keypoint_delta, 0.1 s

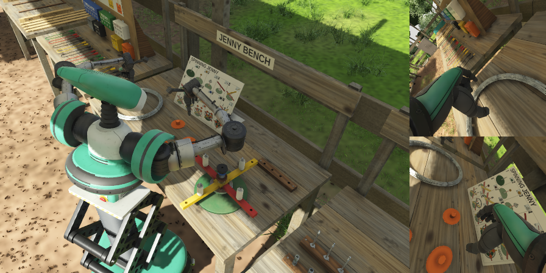R -80 917 1234, 1 100 0, -11 0 99, 74, tips 15 2 125, 21 91 126, 4 92 125, -12 92 122, -28 93 108. L -441 954 1548, -2 100 1, 40 2 -91, 50, tips 15 -2 124, 15 -91 126, 6 -43 74, -10 -41 66, -21 -39 60. Base. Camera 1081, 0 67 74, 100 0 0

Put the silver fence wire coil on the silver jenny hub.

R448517524507501497493501504t500500500i500499500m500500500r500499500l500500499 L471521541507501500498501506t500501500i500500500m500500500r500500500l500500500 B500500500
